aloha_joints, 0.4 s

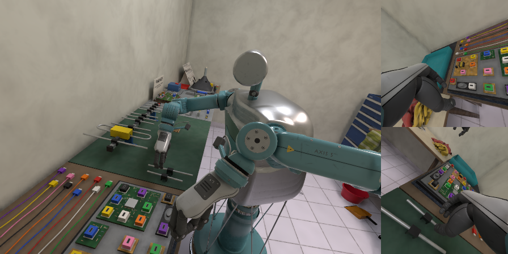R joints 82 20 -72 109 66 -70 12, 455 48 859, 0 -1 -100, 31 95 -1, 27, tips 15 26 125, 24 68 125, 7 68 125. L joints 61 120 -33 131 86 -68 58, 385 471 1016, 0 0 -100, -86 -50 0, 21, tips 15 -22 124, 15 -72 125, 7 -43 74. Torso joints 192. Base. Camera 451 733 1376, -12 -89 -44, -99 7 14
[1.067, 2.098, -0.582, 2.293, 1.503, -1.184, 1.007, 0.22, 0.015, -0.022, 0.124, 0.015, -0.072, 0.125, 0.007, -0.043, 0.074, 1.434, 0.356, -1.265, 1.909, 1.154, -1.217, 0.210, 0.28, 0.015, 0.026, 0.125, 0.024, 0.068, 0.125, 0.007, 0.068, 0.125, 0.192, 0.000, 0.000, 0.000]

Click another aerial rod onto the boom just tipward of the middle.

[1.068, 2.099, -0.583, 2.293, 1.504, -1.183, 1.007, 0.21, 0.015, -0.022, 0.124, 0.015, -0.072, 0.126, 0.007, -0.043, 0.074, 1.391, 0.323, -1.318, 1.927, 1.064, -1.191, 0.271, 0.28, 0.015, 0.026, 0.125, 0.024, 0.067, 0.126, 0.007, 0.067, 0.126, 0.192, 0.000, 0.000, 0.000]
